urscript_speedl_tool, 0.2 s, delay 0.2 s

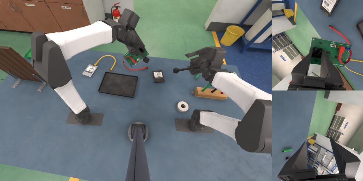R 305 496 481, 10 47 88, -40 -79 47, 75. L 30 449 511, 36 73 58, -78 58 -25, 29. Camera 1478, 0 87 49, 100 0 0

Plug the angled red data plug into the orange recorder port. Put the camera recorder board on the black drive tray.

speedl(in_tool([-0.021, -0.011, 0.007, 0.08, -0.02, -0.02]), a=5) # right
rq_move(0) # right
speedl(in_tool([0.022, 0.043, 0.015, -0.28, 0.32, 0.49]), a=5) # left
rq_move(189) # left
